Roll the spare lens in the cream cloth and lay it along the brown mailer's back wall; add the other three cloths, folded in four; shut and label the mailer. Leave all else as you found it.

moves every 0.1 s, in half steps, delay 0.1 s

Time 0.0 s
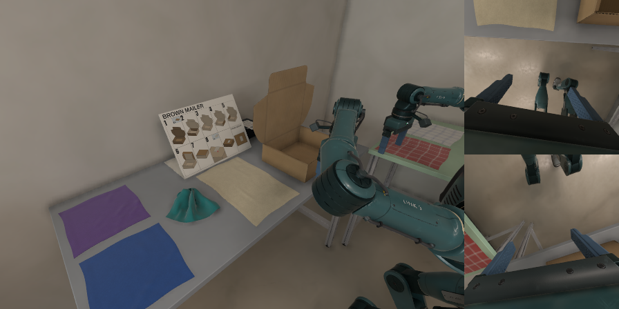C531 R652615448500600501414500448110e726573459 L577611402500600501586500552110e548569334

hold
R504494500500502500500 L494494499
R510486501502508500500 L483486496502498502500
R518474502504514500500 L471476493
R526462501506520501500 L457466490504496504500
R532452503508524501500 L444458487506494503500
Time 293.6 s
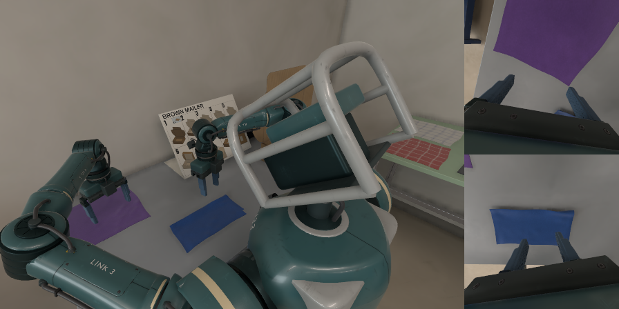C531 R477626404500600500559500581054e547571433 L400631387500600500559500581103e417578314

R490500481500526500500 L481500496500526500500
R492500485500520500500 L486500497500520502500
R495500488500512500500 L492502499500514502500
R497500494500506500500 L496500500
hold
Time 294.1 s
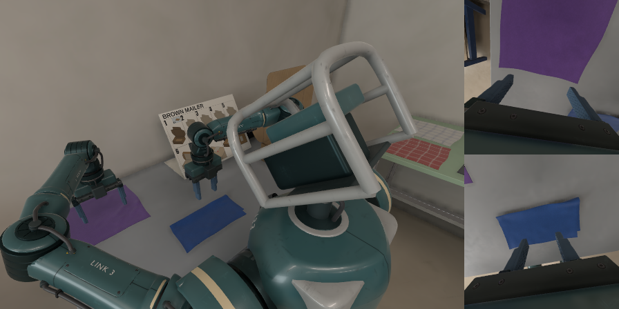C531 R475627399500600500575500566054e543569430 L395631386500600500575500566106e417580314

hold
hold
R496532498 L500508500
R492566497 L500516500
R492578497 L498522500
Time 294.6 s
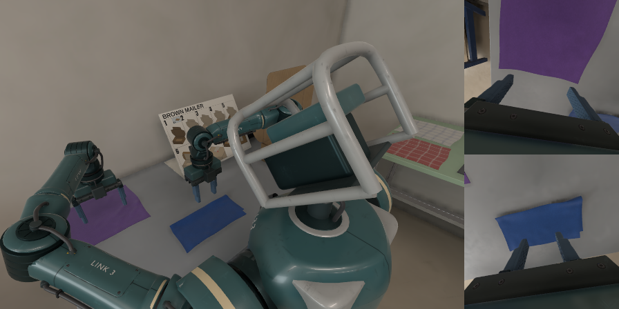C531 R474631398500600500576500565054e543570430 L395632386500600500576500565106e417580314

R491576495 L498520500
R493576495 L500518500
R498572498 L500518500
R500550500 L500518500
R500526500e498504500 L500518500
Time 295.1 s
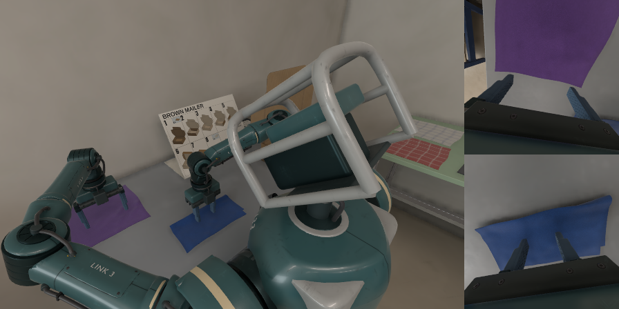C531 R472652398501600500576500565054e538580432 L395638386500600500576500566106e416582314

R500512500 L500518500
R500506500500500500494 L502518500
L502520500
R502504498500500500493 L500520500
L498520500
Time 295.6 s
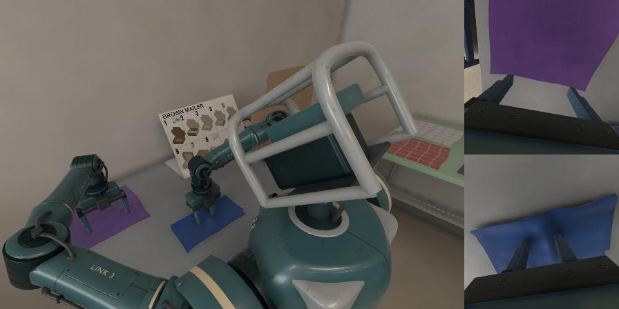C531 R472654397500600500576500565044e537581432 L395643386500600500576500566106e415585314

R504504498500500500493 L500518502
L500518500
R504504498500500498494 L500518500
L500518500
R504504498500500500493 L500516500
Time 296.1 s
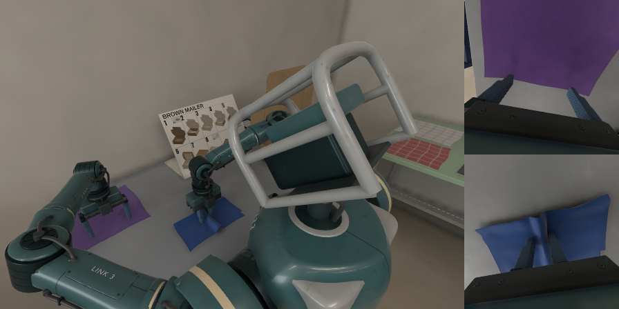C531 R473654397500600500576500565029e537581432 L395648386500600500576500566106e415587314

L500514500
R504504498500500500493 L500512500e500500502
L500512500e500498504
R504504498500500498495 L500512502
R504504496 L500512500
